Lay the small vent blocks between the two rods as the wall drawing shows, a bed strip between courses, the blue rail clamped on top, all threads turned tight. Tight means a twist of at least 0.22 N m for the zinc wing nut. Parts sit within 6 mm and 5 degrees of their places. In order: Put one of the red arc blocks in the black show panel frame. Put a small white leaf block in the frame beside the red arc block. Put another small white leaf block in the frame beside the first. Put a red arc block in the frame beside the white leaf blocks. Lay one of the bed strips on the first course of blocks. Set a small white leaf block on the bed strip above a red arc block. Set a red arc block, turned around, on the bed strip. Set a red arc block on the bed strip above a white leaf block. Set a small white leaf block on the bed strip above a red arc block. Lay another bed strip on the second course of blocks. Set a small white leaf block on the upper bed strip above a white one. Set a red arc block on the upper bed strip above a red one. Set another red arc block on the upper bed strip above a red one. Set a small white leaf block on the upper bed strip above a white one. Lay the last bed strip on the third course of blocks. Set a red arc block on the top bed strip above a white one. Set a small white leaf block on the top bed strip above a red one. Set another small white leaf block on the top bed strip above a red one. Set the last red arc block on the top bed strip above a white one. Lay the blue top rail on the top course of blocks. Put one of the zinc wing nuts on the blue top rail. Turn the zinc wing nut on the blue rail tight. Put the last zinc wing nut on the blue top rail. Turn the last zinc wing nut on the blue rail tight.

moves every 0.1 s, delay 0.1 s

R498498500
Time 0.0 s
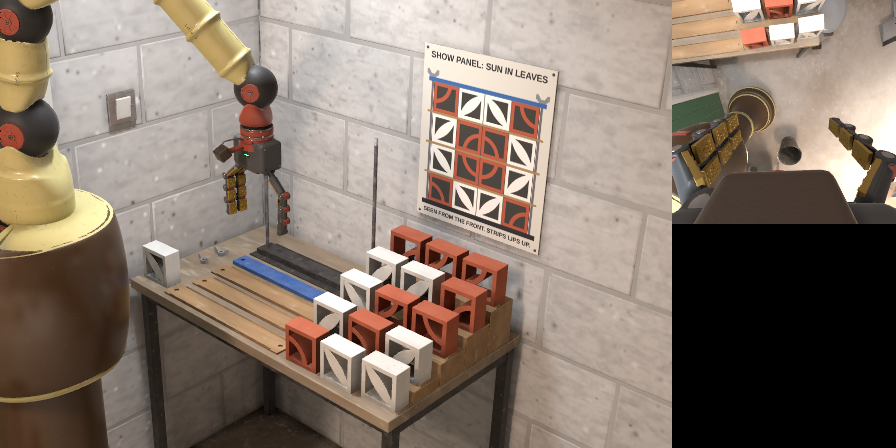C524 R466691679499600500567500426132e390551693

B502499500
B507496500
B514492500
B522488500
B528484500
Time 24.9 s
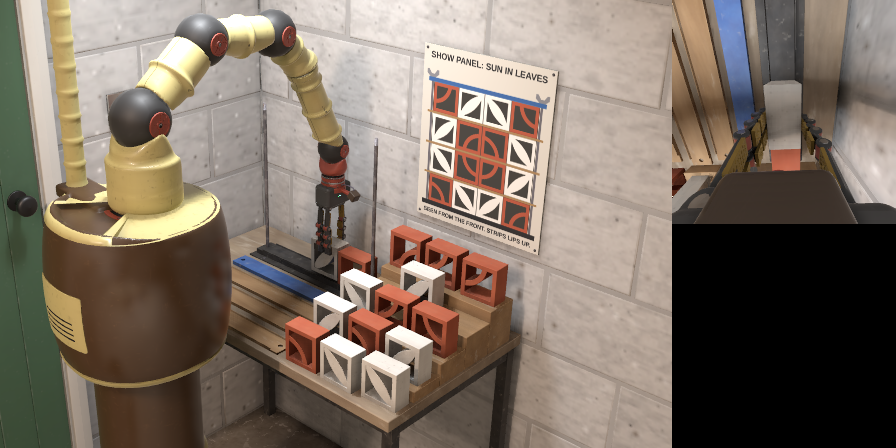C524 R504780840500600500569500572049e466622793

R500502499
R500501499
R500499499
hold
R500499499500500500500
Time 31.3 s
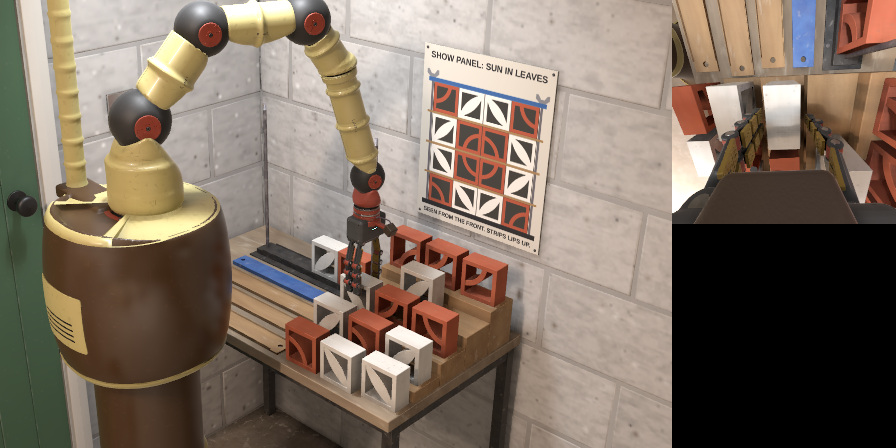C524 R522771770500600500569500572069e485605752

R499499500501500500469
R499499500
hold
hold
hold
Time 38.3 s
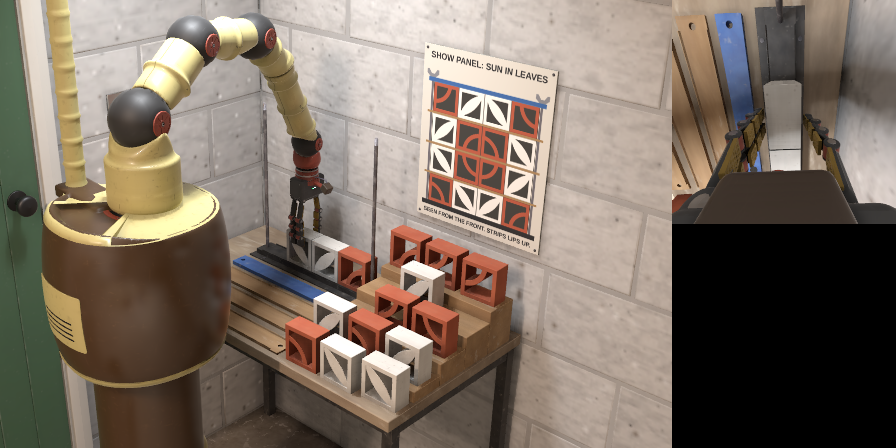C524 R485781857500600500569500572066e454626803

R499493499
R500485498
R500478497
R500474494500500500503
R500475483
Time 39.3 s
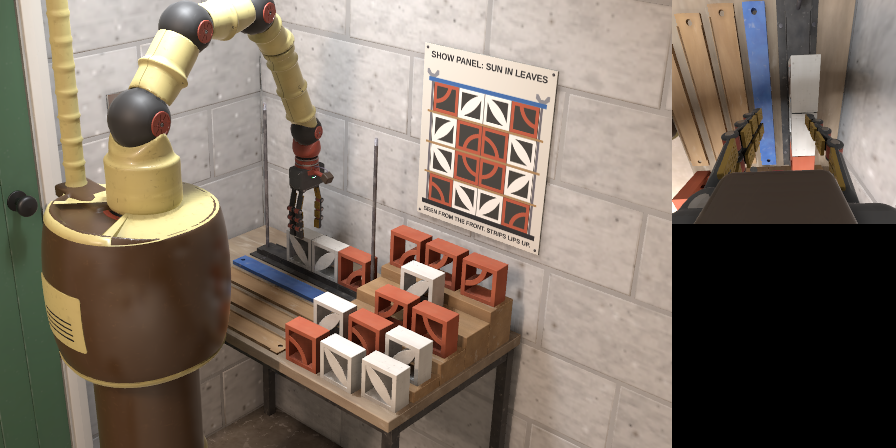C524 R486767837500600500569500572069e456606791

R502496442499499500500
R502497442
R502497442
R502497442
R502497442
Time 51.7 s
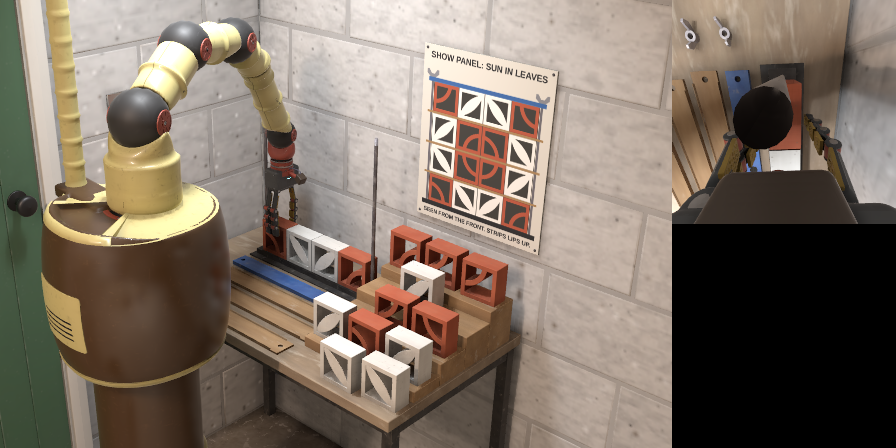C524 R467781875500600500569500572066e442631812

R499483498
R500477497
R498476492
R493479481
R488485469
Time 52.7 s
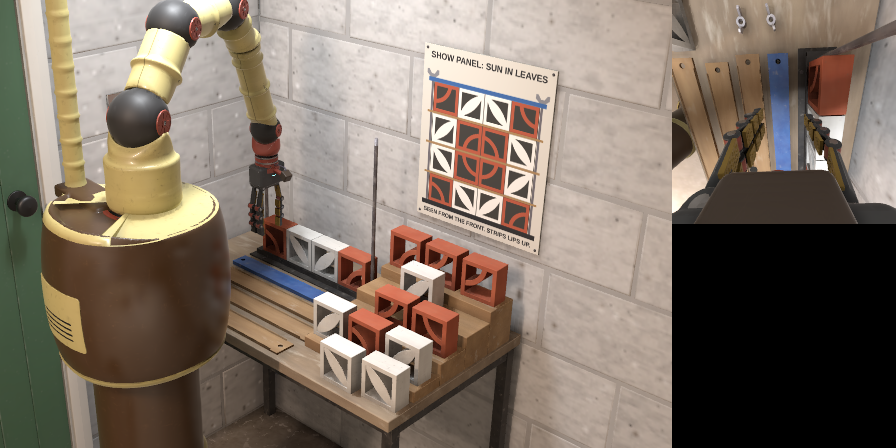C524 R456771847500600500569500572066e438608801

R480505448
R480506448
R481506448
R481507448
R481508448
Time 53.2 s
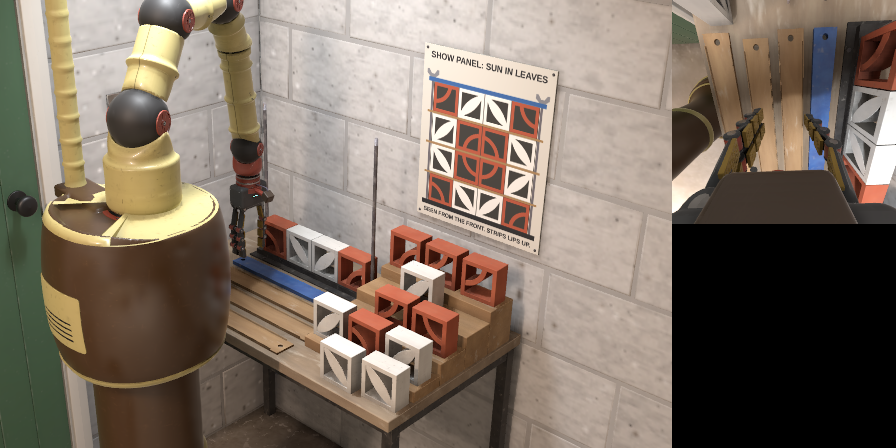C524 R446774820500600500569500572066e436603796

R481509448
R481510450
R482511452
R484513457
R487516466
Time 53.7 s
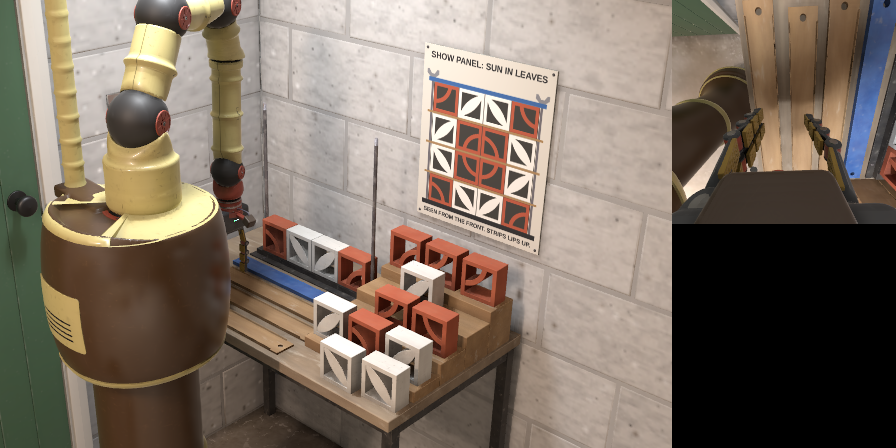C524 R436781795500600500569500572066e435607793

R491517476
R496515488
R499511495
R500505498
hold
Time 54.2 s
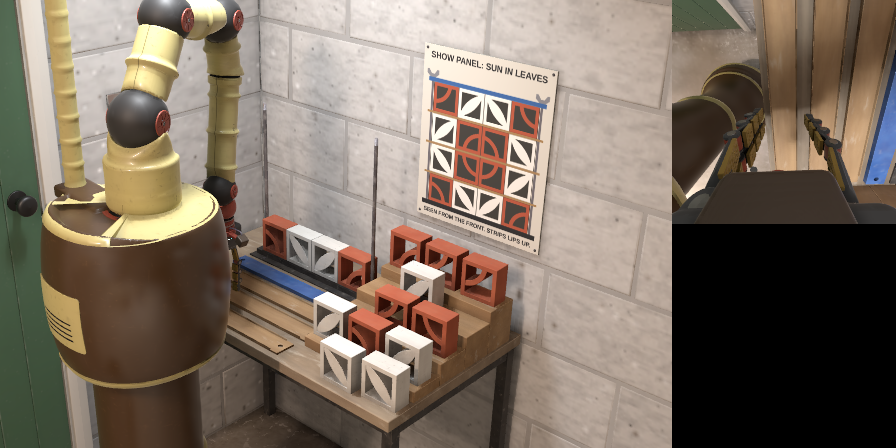C524 R434788789500600500569500572066e436615795

hold
R499504499
R499511499
R499519499
R500524499
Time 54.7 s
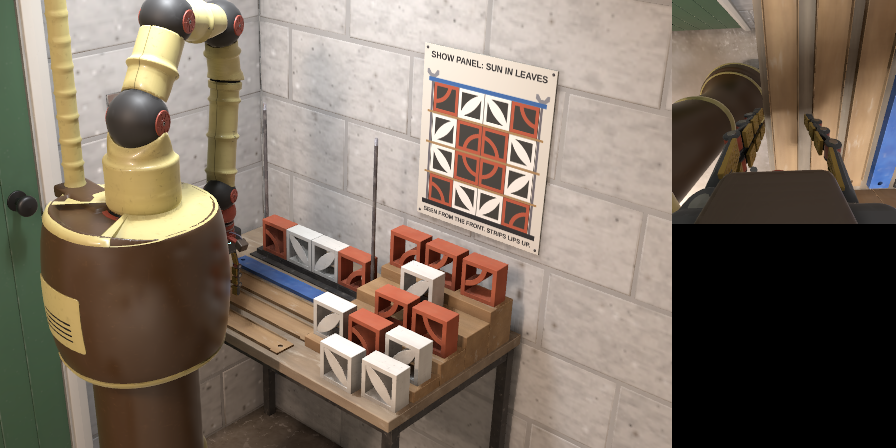C524 R434793789500600500569500572066e437620796

R500525498
R500521498501500500500
R500515499
R500510499
R500504500
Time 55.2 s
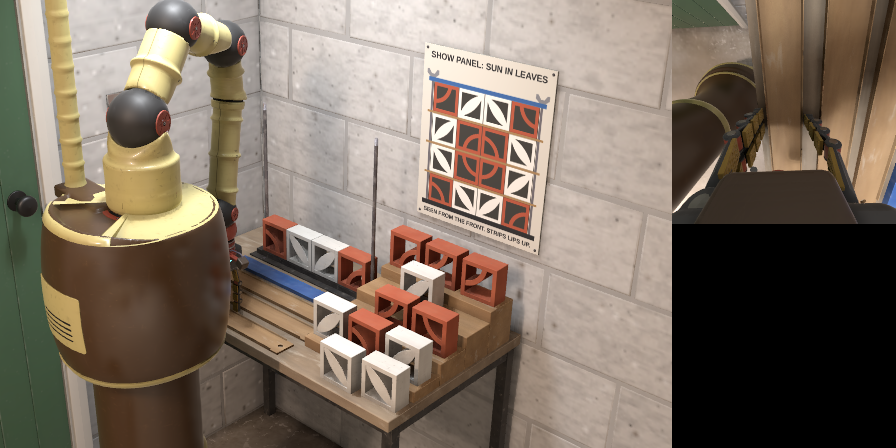C524 R434804789500600500569500572066e438631798

hold
hold
R500498499500500500480
hold
hold
hold
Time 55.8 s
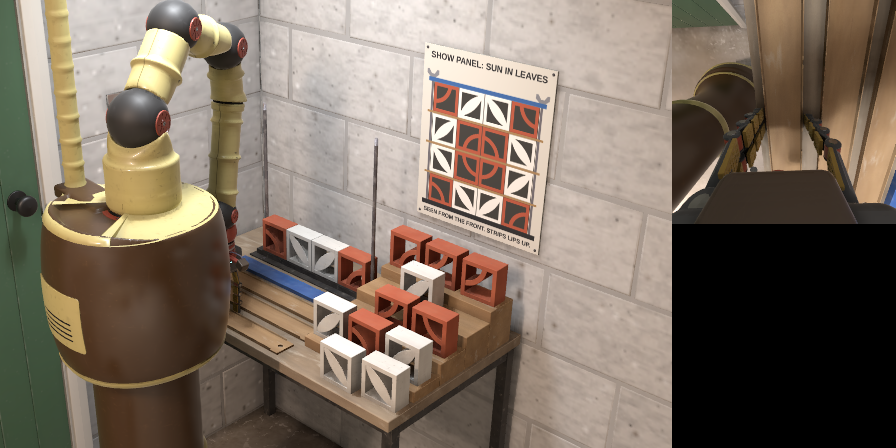C524 R433804789500600500569500572060e438631798

hold
hold
hold
hold
hold
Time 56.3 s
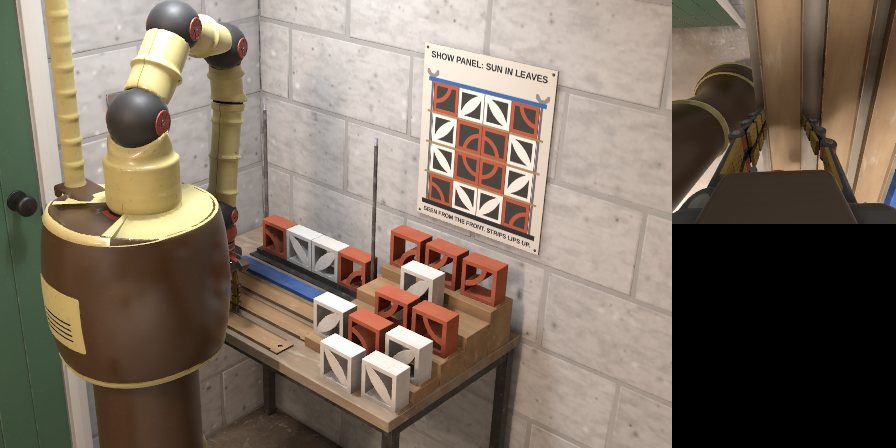C524 R433804789500600500569500572057e438631798

hold
R500492499
R501485499
R505475500
R509466501
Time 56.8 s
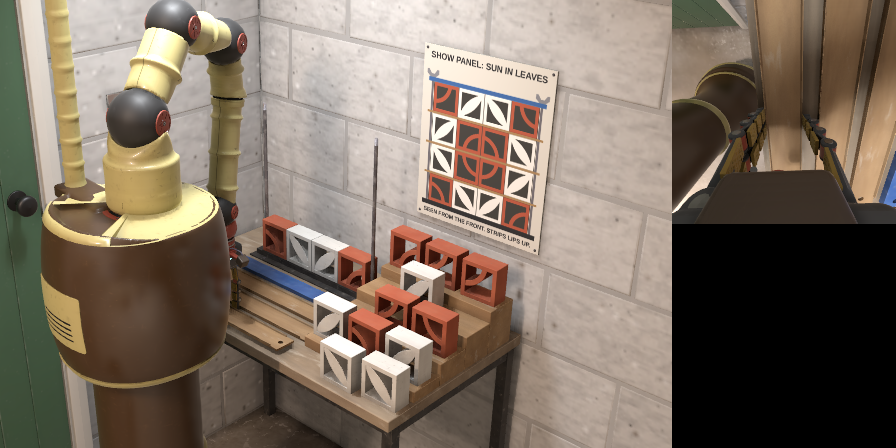C524 R434799789500600500569500572057e438625797

R513457506
R515452510
R516450515
R516450518
R516451520
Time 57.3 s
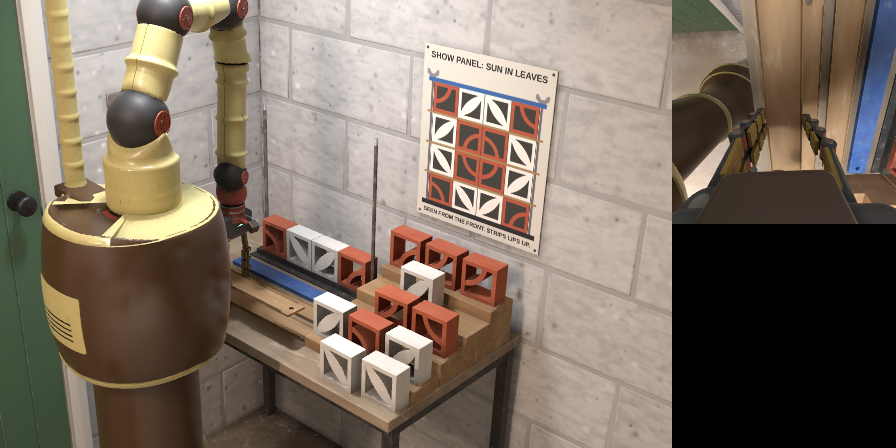C524 R442775795500600501569500572057e439601789

R517451520
R519451520
R519451519
R519451519
R520451520
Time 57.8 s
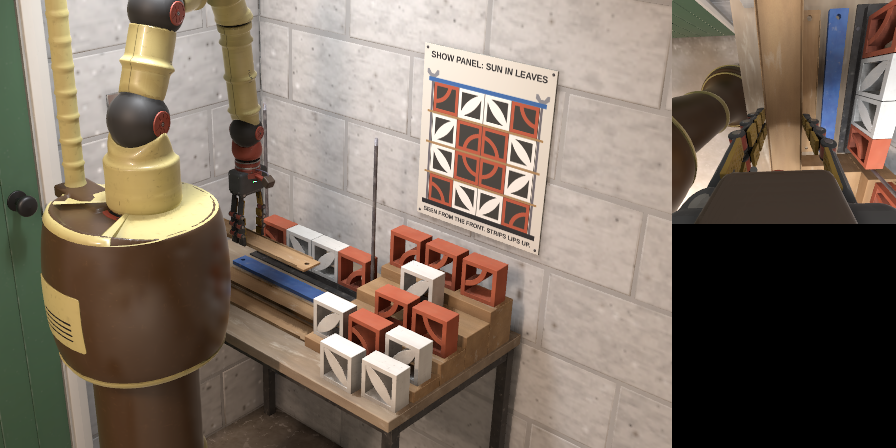C524 R452750806500600500569500572057e437580778

R520452520
R520452520
R520452521
R520452521
R519452520
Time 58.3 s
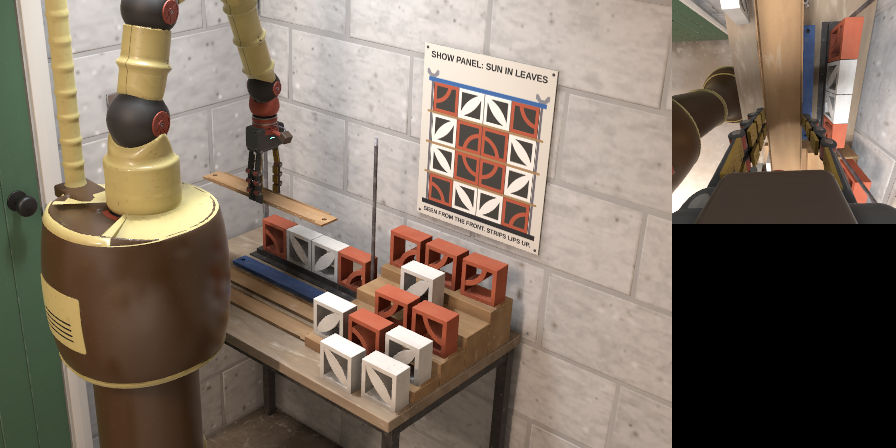C524 R462725817500600500569500572057e434567768

R520452520
R520452521
R520453521
R521454522
R521454522
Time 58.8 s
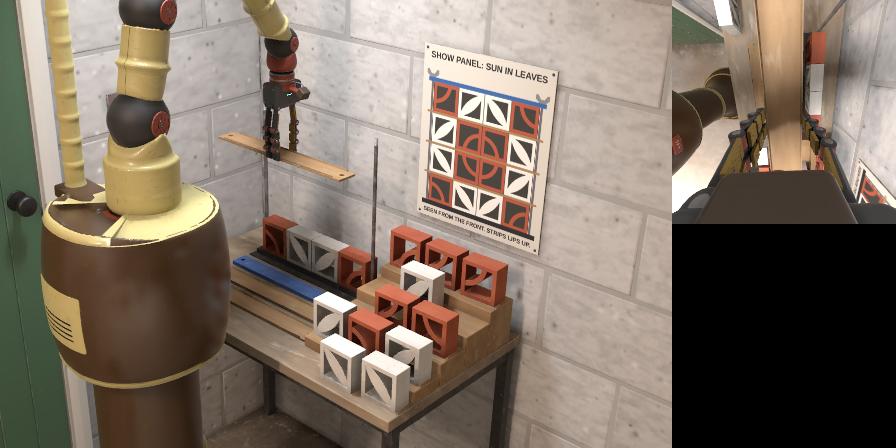C524 R473701829500600500569500572057e433560763

R522456524
R524458526
R526466528
R527476529
R525490526
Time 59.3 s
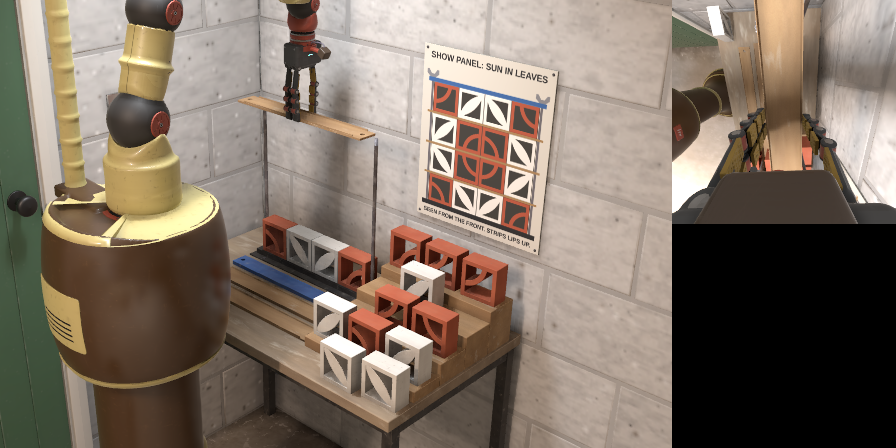C524 R486682844499600499569501572057e437561767

R521501522
R512508512
R505509504
R501506499
hold
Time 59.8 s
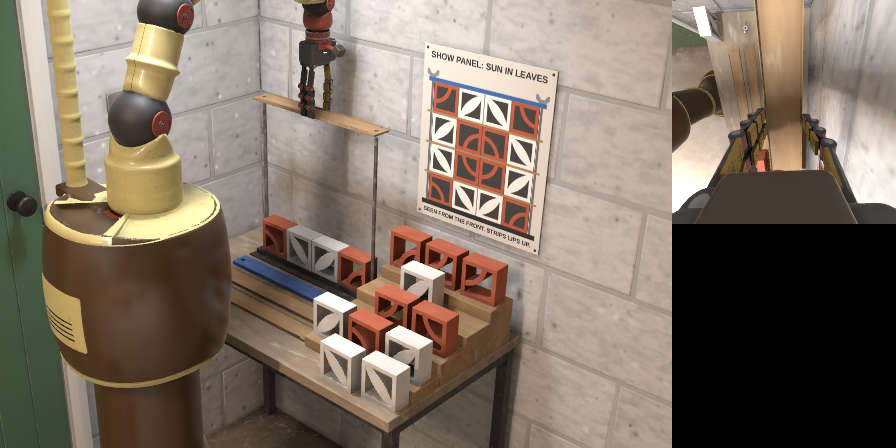C524 R493686851500600500569500572057e441566772

hold
hold
R500501499
R500504499
R499506498
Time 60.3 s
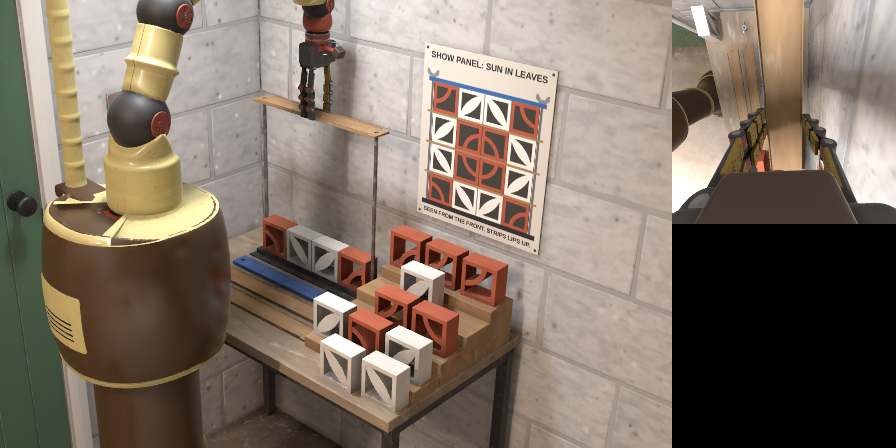C524 R493687851500600500569500572057e442567773

R499506498
R499506498
R500506498
R500506498
R500506498
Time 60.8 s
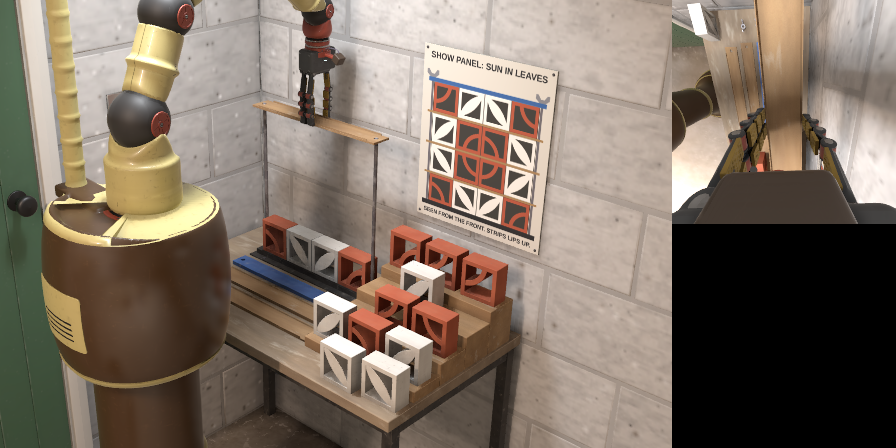C524 R493691851500600500569500572057e442568774

R500505498
R500504498
hold
hold
hold
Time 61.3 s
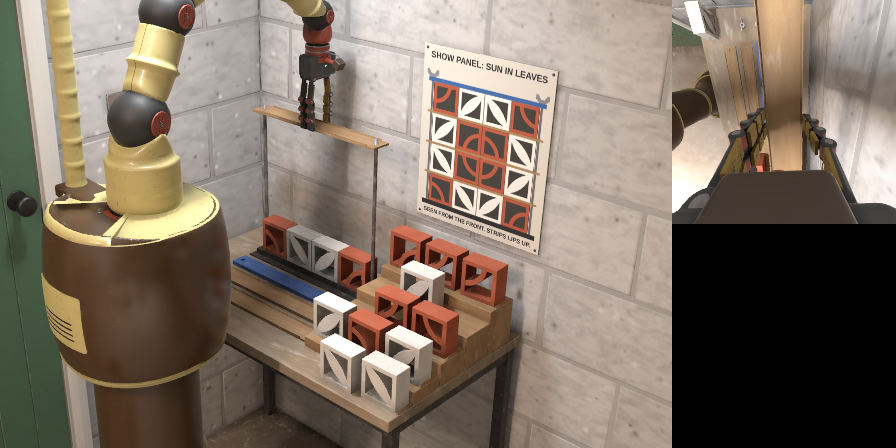C524 R493694851500600500569500572057e443569775

hold
R499502497
R499507497
R500511497
R500512498
R500514498
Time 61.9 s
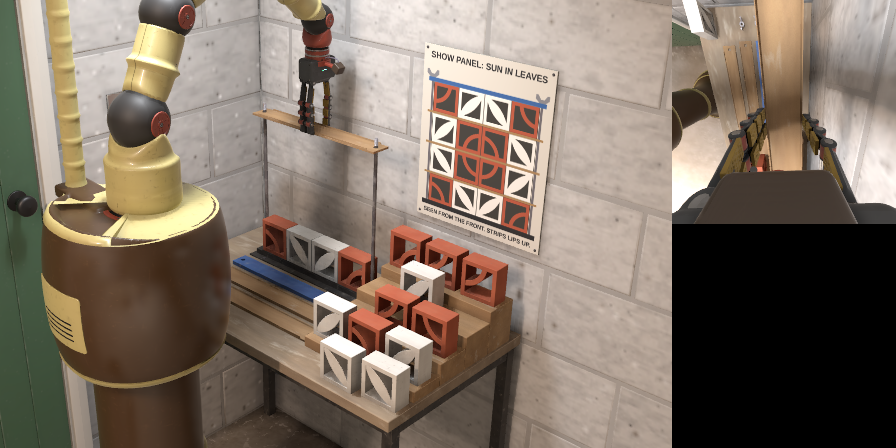C524 R493698850500600500569500572057e444571776

R499514498
R499514498
R500514498
R500514498
R500513498
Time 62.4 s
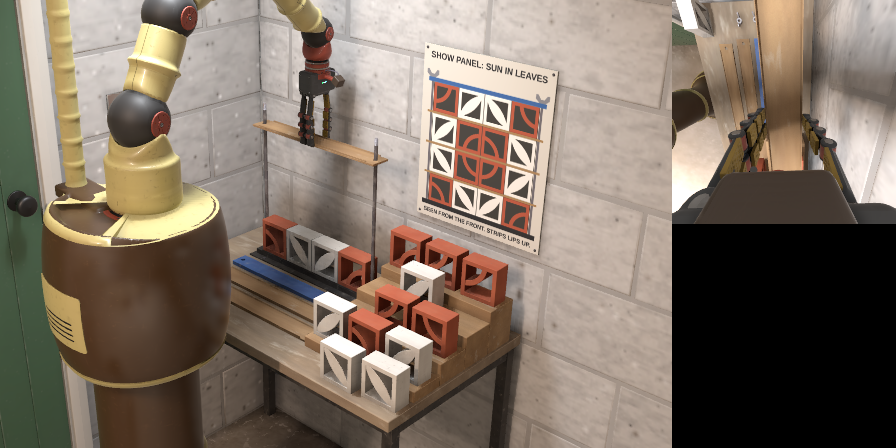C524 R492706850500600500569500572057e446575779

R500513498
R500514498
R500514498
R500514499
R500514499
